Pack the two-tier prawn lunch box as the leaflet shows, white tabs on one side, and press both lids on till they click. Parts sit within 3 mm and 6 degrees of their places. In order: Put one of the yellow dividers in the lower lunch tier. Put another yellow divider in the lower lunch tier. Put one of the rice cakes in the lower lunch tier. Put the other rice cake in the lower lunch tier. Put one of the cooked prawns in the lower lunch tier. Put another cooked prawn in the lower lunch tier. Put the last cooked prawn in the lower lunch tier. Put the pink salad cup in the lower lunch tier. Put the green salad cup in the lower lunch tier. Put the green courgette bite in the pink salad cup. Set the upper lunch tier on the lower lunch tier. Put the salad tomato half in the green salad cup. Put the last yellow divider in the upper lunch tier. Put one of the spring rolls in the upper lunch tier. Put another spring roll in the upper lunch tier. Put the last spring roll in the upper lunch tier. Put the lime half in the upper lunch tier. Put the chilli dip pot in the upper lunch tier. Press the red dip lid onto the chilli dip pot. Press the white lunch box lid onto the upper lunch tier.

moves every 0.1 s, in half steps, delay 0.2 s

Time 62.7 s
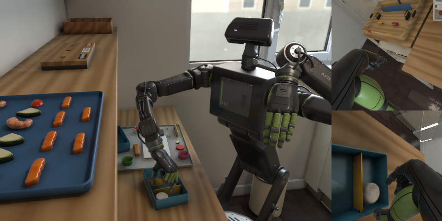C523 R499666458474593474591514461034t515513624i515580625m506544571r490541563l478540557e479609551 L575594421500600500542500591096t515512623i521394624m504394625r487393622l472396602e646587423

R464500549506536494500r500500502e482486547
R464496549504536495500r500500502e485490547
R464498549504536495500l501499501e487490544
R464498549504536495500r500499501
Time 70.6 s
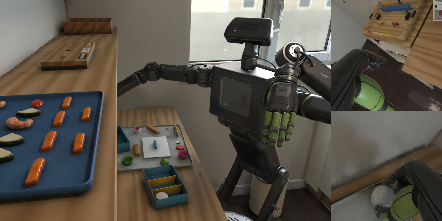C523 R392680593481594471429507570025t515519624i515574626m506544574r490540566l479539559e484606623 L575594422500600500542500591096t515512623i521394624m504394625r487393622l472396602e646587423

Ri500494499m500500497r500500497l500500497
Rm500500497r500500497
hold
Rr500501498l500501499
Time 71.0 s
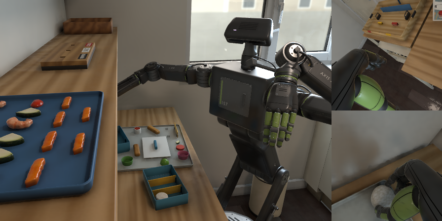C523 R392680593481594471429507570025t515519624i515573625m506544570r490540562l479539556e484606623 L575594422500600500542500591096t515512623i521394624m504394625r487393622l472396602e646587423

R503494501
R503486501
R502474499
R502460499
R504452500
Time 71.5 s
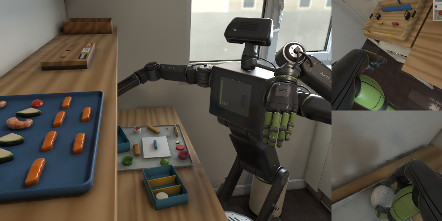C523 R392678593481594471429507570025t515519624i515572625m506544569r490541561l478540555e484606624 L574594422500600500542500591096t515512623i521394624m504394625r487393622l472396602e646587423

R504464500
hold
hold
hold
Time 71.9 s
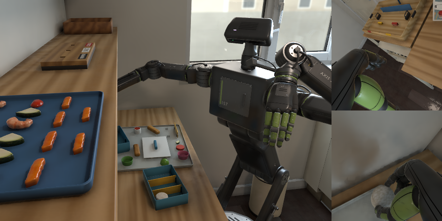C523 R392671593481594471429507570025t515519624i515572625m506544569r490541561l478540555e485604625 L575594422500600500542500591096t515512623i521394624m504394625r487393622l472396602e646587423

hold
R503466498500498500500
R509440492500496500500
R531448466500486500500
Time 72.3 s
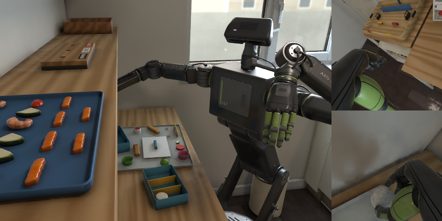C523 R392670593481594471429507570025t515519624i515572625m506544569r490541561l478540555e485604625 L574594422500600500542500591096t515512623i521394624m504394625r487393622l472396602e646587423

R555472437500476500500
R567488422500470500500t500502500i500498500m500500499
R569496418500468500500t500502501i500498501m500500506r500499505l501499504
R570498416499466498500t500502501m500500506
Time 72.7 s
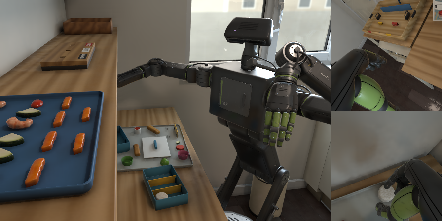C523 R402661581485594469418506557017t515524624i515568625m506544568r490541561l478540555e489602631 L575594422500600500542500591096t515512623i521394624m504394625r487393622l472396602e646587423

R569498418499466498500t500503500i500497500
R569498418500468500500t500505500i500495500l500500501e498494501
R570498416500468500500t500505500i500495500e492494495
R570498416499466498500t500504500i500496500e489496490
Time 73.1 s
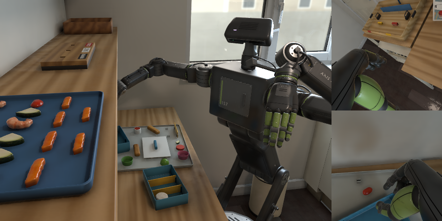C523 R417661563494594466407506536012t515527624i515565625m506543574r490540566l479539559e490602632 L575594422500600500542500591096t515512623i521394624m504394625r487393622l472396602e646587423

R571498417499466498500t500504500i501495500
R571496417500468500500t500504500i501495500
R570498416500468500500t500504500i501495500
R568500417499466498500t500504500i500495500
